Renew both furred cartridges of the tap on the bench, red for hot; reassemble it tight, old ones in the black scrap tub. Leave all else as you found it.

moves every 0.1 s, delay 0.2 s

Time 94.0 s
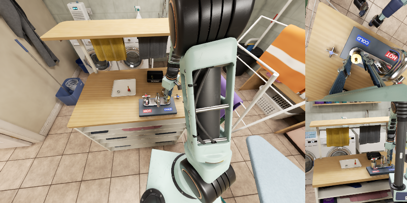C552 R525638367500600500426500433034e516511300

R500500500500516500500
hold
hold
R500500500500500500512
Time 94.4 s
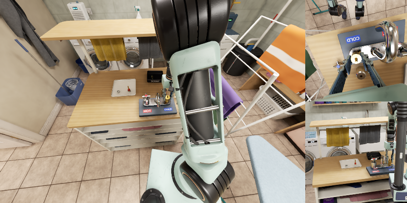C552 R525638367500600500401500484034e511512300

hold
hold
hold
R500500500500498500500
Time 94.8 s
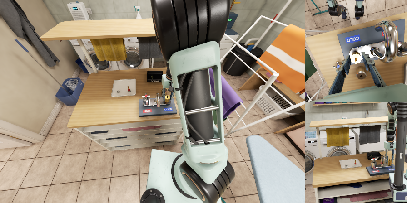C552 R525638367500600500401500486046e511512300

R500500500500480500500
R500500500500456500500
R500500500500443500500
R500500500500441500500
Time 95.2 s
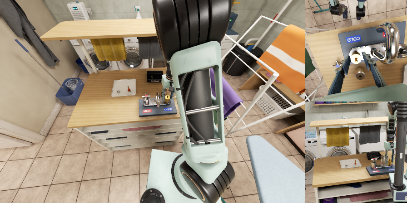C552 R525638367500600500403500474046e512512300

R500500500500440500500
R500500500500441500500
R500499500500440500500
R500500500500440500500
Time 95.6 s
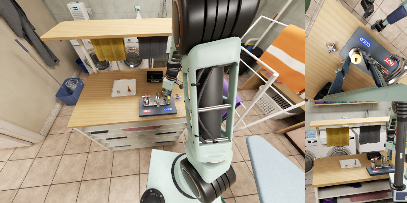C552 R525638367500600500458500409046e519510301

R500500500500440500500
R500500500499441500500
R500500500500441500500
R500500500500440500500
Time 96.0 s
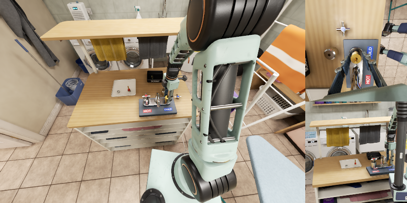C552 R525638367500600500545500411046e526509301

R500500500500440500500
R500500501500441500500
R500500500500441500500
R500500500500441500500
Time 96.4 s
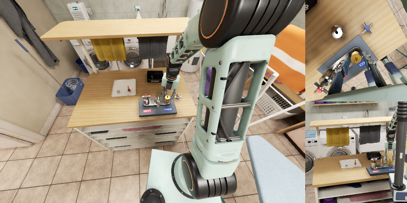C552 R525638367500600500598500480046e532509302

R500500500500440500500
R500500500500440500500
R500500499500440500500
R500500499500441500500
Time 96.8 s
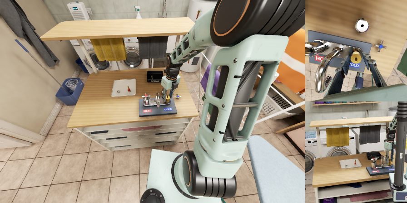C552 R525638367500600500577500563046e538509302

R500500500500440500500
R500500500500441499500
R500500500500441499500
R500500500500440500500
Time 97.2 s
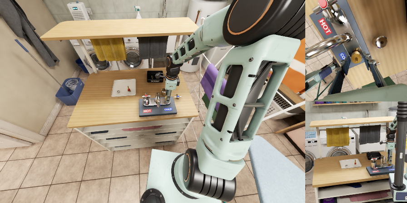C552 R525637367500600500497500600046e545510303

R500500500500440500500
R500500500500441500500
R500500500500440500500
R500501500499441500460
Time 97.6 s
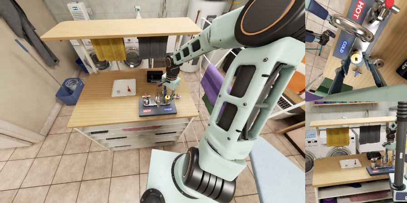C552 R525637367500600500421500561046e551512304

R500500500500462500460
R500500500500484500460
R500500500500497500465
hold
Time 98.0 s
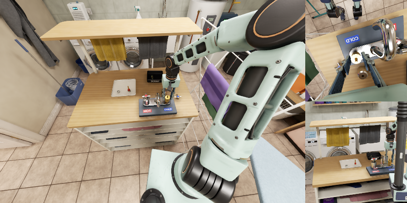C553 R525637367500600500401500488035e559514305

hold
hold
hold
R500500500500524500500
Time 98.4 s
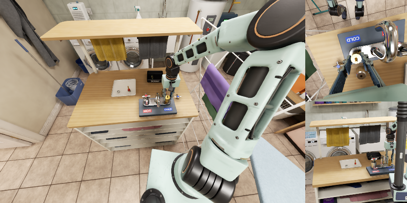C552 R525637367500600500401500485034e559515306

R500500500500547500500
R500500500500557500500
R500500500500557500500
R500500500500556500500
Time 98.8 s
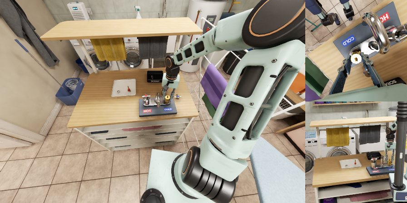C552 R525637367500600500404500529034e556513305

R500500500500556500500
R500500500500557500500
R500500500500557500500
R500500500500557500500
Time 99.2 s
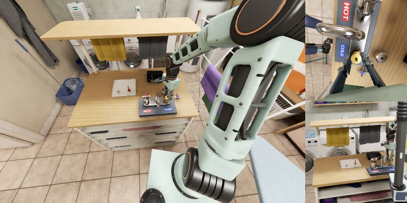C552 R525638367500600500449500586034e548511304

R500500500500557500500
R500500500500556500500
R500500500500557500500
R500500500500557500500
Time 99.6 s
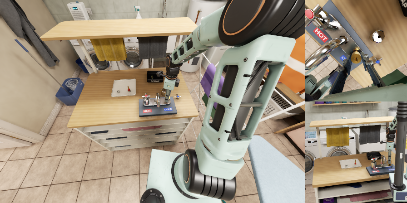C552 R525638367500600500531500595034e542510303

R500500500500556500500
R500500500500556500500
R500500500500557500500
R500500500500557500500
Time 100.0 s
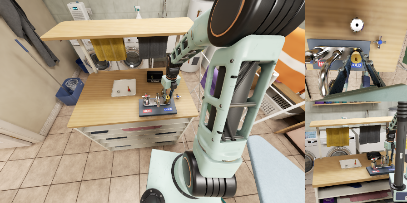C552 R525638367500600500596500529034e536509303

R500500500500557500500
R500500500500557500500
R500500500500556500500
R500500500500557500500
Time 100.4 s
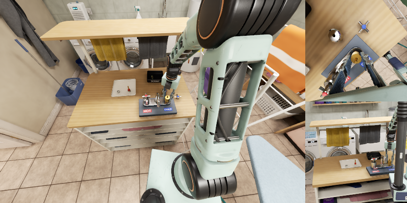C552 R525638367500600500585500447034e530509302

R500500500500556500500
R500500500500556500500
R500500500500557500500
R500500500500557500500
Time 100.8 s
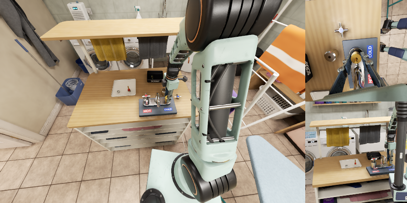C552 R525638367500600500517500401034e525509301

R500500500500557500500
R500500500500556500500
R500500500500555500500
R500500500500549500500
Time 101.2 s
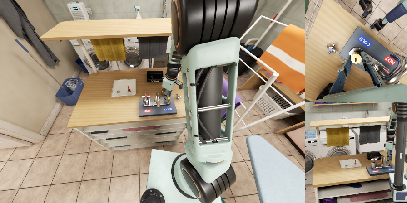C552 R525638367500600500436500423034e518510301

R500500500500540500500
R500500500500531500500
R500500500500524500500
R500500500500517500500
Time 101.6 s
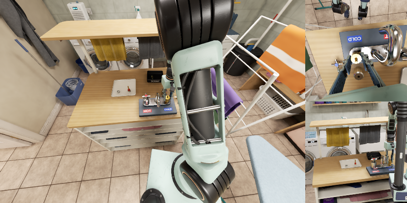C552 R525638367500600500402500480034e512512300

R500500500500511500500
R500500500500506500500
hold
hold
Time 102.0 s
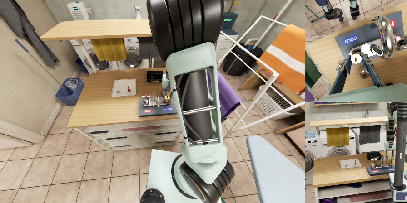C552 R525638367500600500400500500034e510513300

R500500500500502500516
hold
hold
hold
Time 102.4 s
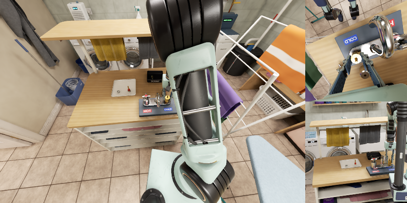C552 R525638367500600500400500501034e510513300

hold
hold
R500489500500489500500
R500477501500477500500
R500466503500464500500
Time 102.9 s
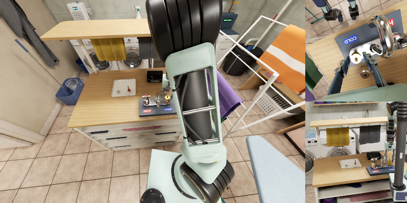C552 R525638367500600500400500503050e510513300

R500464506500455500513
R499473512500450500500
R498487516499449500500
R497499521499448499500
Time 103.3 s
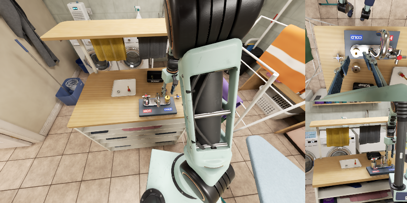C552 R525625368500600500411500454050e516508295

R498504524500448500500
R498507525500448500500
R498508526500448500500
R497509527500448500500
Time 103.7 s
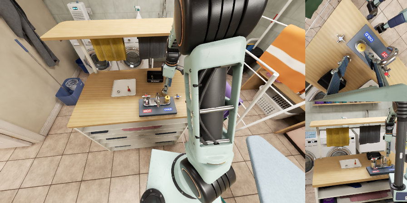C552 R524622377500600500469500405063e520510300

R497510526500448501500
R497513523500449501500
R498516519501455500500
R499520514501472500500
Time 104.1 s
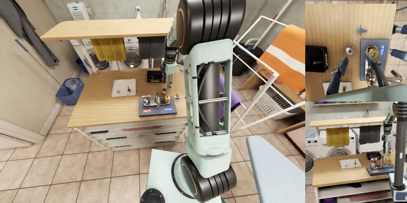C552 R522626388500600499545499411063e523516311

R499521508
R499515503
hold
hold
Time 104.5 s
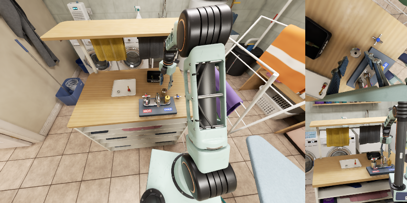C553 R522634394500600499578499438063e525522318

hold
R500507500
R500516500
R500524500
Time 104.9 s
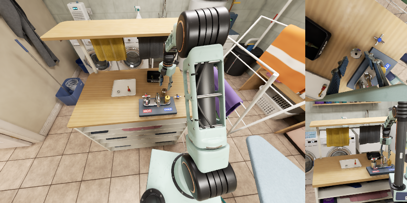C552 R522636394500600500578500437063e525522318

R500525500
R500523500
R500518501
R501510500
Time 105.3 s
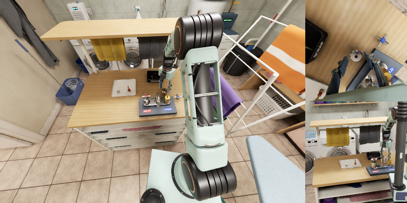C552 R522645394500600500578500437063e525526322

hold
R500500499
hold
R500500500500500500460
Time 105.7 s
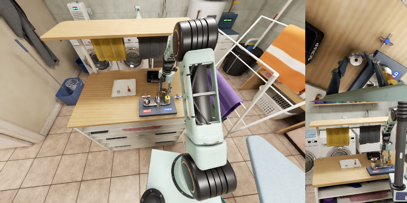C552 R522650394500600500578500437063e525528324

R500500500500500500460
R500500500500500500460
R500500500500500500460
R500500500500500500490
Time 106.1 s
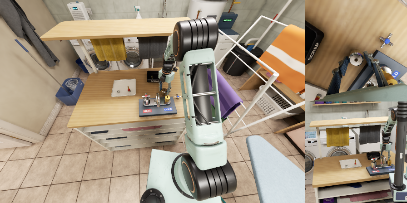C552 R522650394500600500578500437055e525528324

R500500500500500500490
R500500500500500500490
hold
hold
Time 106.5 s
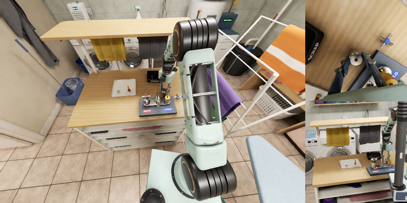C552 R522650394500600500578500437047e524528324

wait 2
R500490500
R500479500
R500468499
R500464496
R501463490
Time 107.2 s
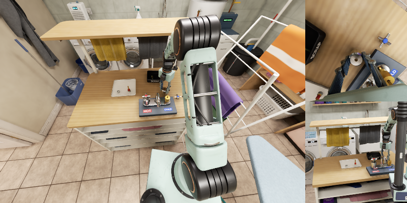C553 R522645394500600500578500437047e525526322

R502465481
R503469469
R504472460
R504474456
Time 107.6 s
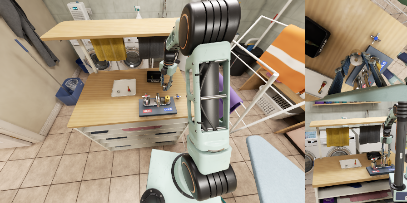C553 R522630390500600500578500437047e526517313

R504478459
R503491469
R502502480
R501506491
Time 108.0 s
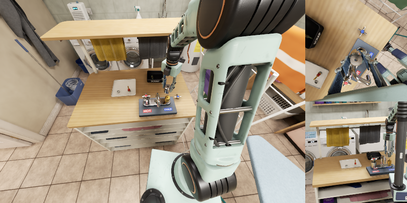C552 R524619372500600501578501437047e529506295

hold
hold
hold
R500506500
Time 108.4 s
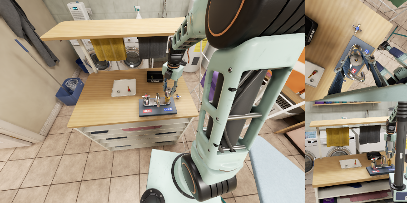C552 R525620367500600500578500437047e529504292

R500514500
R500521501
R500523500
R500521500
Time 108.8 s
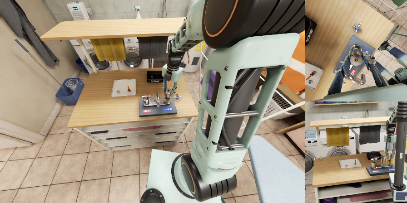C552 R525623367500600500578500437047e529505294

R500517500
R500508500
hold
R500499500
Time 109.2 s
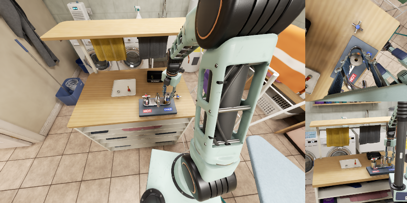C552 R525632367500600500578500437047e528507298

hold
R500501500
R500502500
R500504500
R500506500
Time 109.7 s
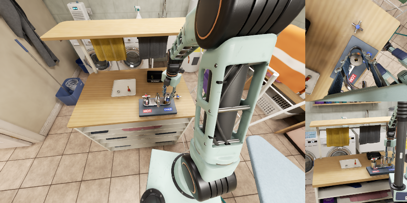C552 R525632367500600500578500437047e528507299

R500506500
R500505500
R500505500
R500506500
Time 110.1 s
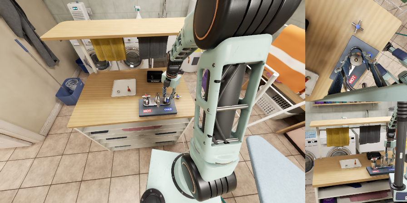C552 R525635367500600500578500437047e528508300

R500506500
R500505500
R500505500
R500505500
